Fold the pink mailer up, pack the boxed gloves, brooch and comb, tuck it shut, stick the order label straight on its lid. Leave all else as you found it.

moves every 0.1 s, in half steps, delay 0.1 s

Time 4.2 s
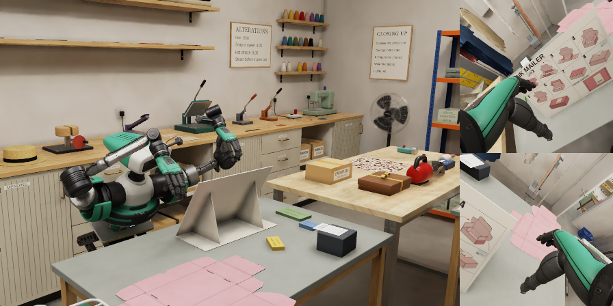C512 R451625648500600500567500426096t515488623i521606624m504606625r487607622l472604602e360616649 L496612744501600500433501574096t515512623i521394624m504394625r487393622l472396602e495629813

hold
R498496502 L498496502
R498486502e506500497 L498488502e496488504
R498476502e508496497 L496478502e495478507
R496466504498500498500e506484501 L496468504498500498500e495468509
R496462504e502474504 L496462504e495464507
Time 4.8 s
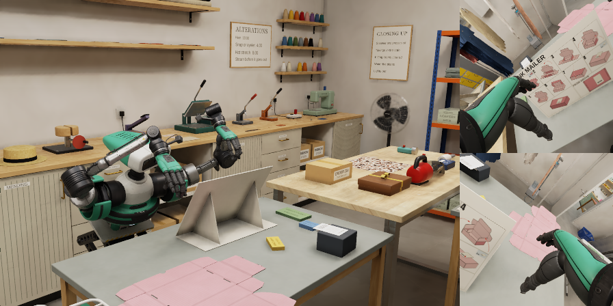C512 R451622648500600501567500426096t515488623i521606624m504606625r487607622l472604602e362616648 L496609744501600500433501574096t515512623i521394624m504394625r487393622l472396602e495627814

R496454504e501464508 L496456502e495456507
R498450502e503460512 L498450502e492450505
R500444500e507460513 L498444502e494448497
R500450500e505462512 L498450502e496454498
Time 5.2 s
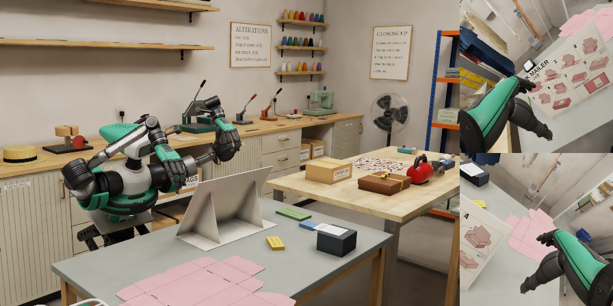C512 R450612649501600499567499426096t515488623i521606624m504606625r487607622l472604602e362609650 L495600745501600499433502574096t515512623i521394624m504394625r487393622l472396602e493618815

R500454500e499458512 L500454500e494454505
R498454502e497456512 L500454500e491450509
R498454500e497456512 L498454500500500498500e491450509
R500456500e497456512 L498456500e491452509
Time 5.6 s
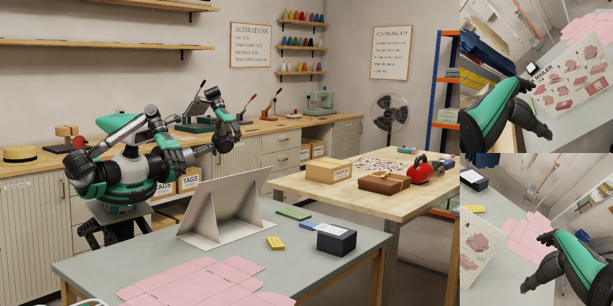C512 R450601649501600500567499426096t515488623i521606624m504606625r487607622l472604602e363600653 L495589745501600499433502574096t515512623i521394624m504394625r487393622l472396602e492607815

R500456500e497456512 L500456500e491452509
R500452500e499454514 L502452500e492450505
R500450500e499454514 L500450500e492450503
R500456500e497456514 L500456500e491452507
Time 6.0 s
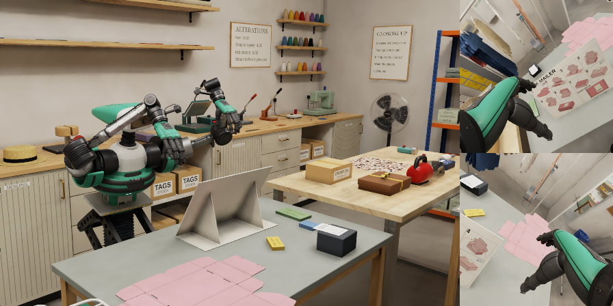C512 R450592649501600500567499426096t515488623i521606624m504606625r487607622l472604602e362590656 L495579745502600499433502574096t515512623i521394624m504394625r487393622l472396602e490597817

R500460500e499462512 L500460500e492458505
R502462500e499466510 L500462500e494462503
R502458500e499460512 L500458498e494456503
R500456498e499458512 L500456500e492454505
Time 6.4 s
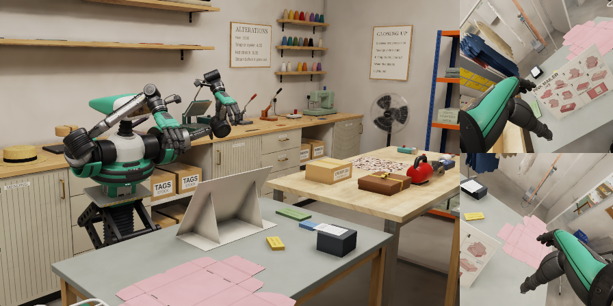C512 R450583649501600500567499426096t515488623i521606624m504606625r487607622l472604602e362582659 L495570745502600499433502574096t515512623i521394624m504394625r487393622l472396602e489588817

R498454500e499458512 L500454500e492452503
R500456500e499458512 L500456500e492454503
R502458500e501460512 L502456498e494456501
R502460498e501460512 L502458498e494458501
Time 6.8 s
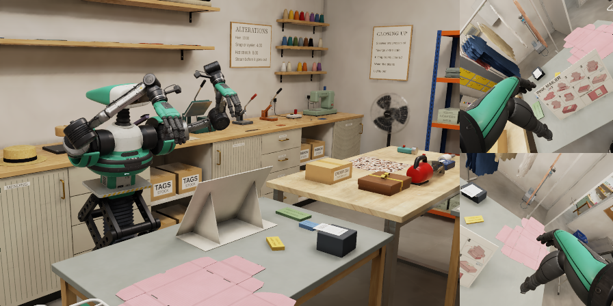C512 R450573649501600500567499426096t515488623i521606624m504606625r487607622l472604602e362573662 L495561745502600499433502574096t515512623i521394624m504394625r487393622l472396602e487578818

R500460498e501462512 L502458498e496458498
R500458500e503462512 L500460500e496460498
R500456500e503462512 L500458500e496458498
R500458500e505462512 L500456500500500500500e496458496
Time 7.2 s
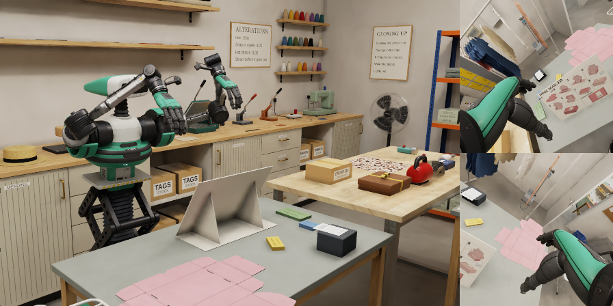C512 R450565649501600500567499426096t515488623i521606624m504606625r487607622l472604602e363564664 L495552744502600499433502574096t515512623i521394624m504394625r487393622l472396602e486569818

R500462500e505466510 L500460498e497462494
R502460498e507466511 L500460498e497462492
R502462498e507468509 L502462498502500500500e497464494
R500470498e505472508 L502468500e500468496
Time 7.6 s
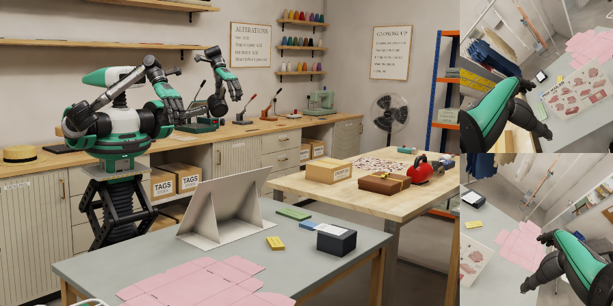C512 R451556649501600500567499426096t515488623i521606624m504606625r487607622l472604602e364557666 L496544744501600499433502574096t515512623i521394624m504394625r487393622l472396602e485561817

R500472500500500500500e503472506 L500472500e498470502
R500480500e507484505 L500480500e500480498
R500490500e508498503 L500490500e501494494
R502498500e508504503 L500496498500500502500e503502492
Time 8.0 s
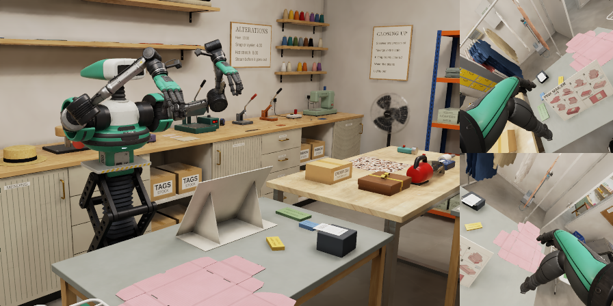C512 R451550648501600500567500426096t515488623i521606624m504606625r487607622l472604602e365552668 L496538744501600500433501574096t515512623i521394624m504394625r487393622l472396602e485555816

L502498498e501502494
Le501502494
hold
hold
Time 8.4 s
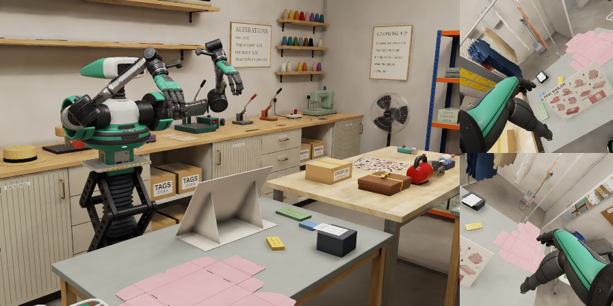C512 R451551648501600500567500426096t515488623i521606624m504606625r487607622l472604602e366553668 L496538744500600500433500574096t515512623i521394624m504394625r487393622l472396602e485556815

B501501500
B505507501
B511516502
R508500501500500502500 B518526504
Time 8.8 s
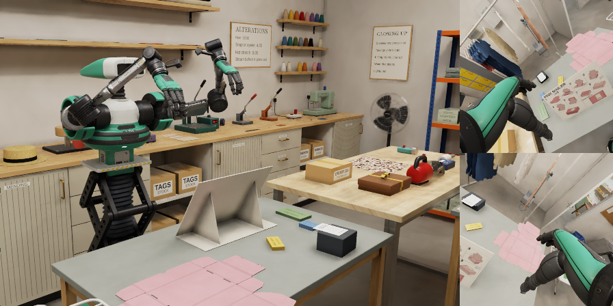C512 R451550648501600500567499426096t515488623i521606624m504606625r487607622l472604602e367553668 L496537744501600500433501574096t515512623i521394624m504394625r487393622l472396602e486556815

B525534505
B530542506
B534548506
B536551507
